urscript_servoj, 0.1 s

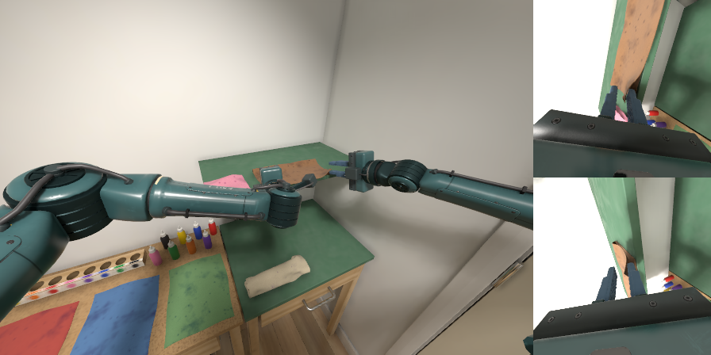R joints 85 80 -89 107 58 -17 -55, 588 -347 1193, 90 30 -31, -31 -6 -95, 20. L joints 97 -2 -101 93 25 -86 16, 553 -113 1190, 94 -7 -32, -33 -6 -94, 18. Torso joints 508. Base. Head -12 30. Camera 118 -19 1461, 85 -18 -50, -21 -98 0
servoj([1.4820, 1.3895, -1.5530, 1.8688, 1.0059, -0.2968, -0.9682]) # right
rq_move(208) # right
servoj([1.6895, -0.0411, -1.7672, 1.6240, 0.4296, -1.5011, 0.2752]) # left
rq_move(214) # left
set_torso([0.508])
set_base([0.000, 0.000, 0.0000])
set_head([-0.2088, 0.5246])

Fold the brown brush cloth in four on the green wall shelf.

servoj([1.4912, 1.4294, -1.5520, 1.9098, 1.0397, -0.3109, -0.9922]) # right
servoj([1.6925, -0.0428, -1.7612, 1.6485, 0.4331, -1.5280, 0.2813]) # left
set_head([-0.2089, 0.5263])
